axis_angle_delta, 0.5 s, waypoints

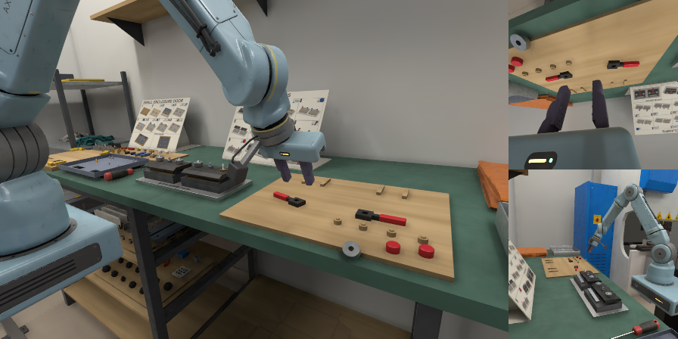R 356 -414 119, 45 -4 -89, 6 100 -2, 35. Base. Camera -61 -630 267, 79 55 -28, 56 -83 -6

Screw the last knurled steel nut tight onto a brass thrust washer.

position: -3.7 -10.2 -3.4; rotation: -0.28 -0.53 0.80 13.2
base: 0.0 0.0 0.0
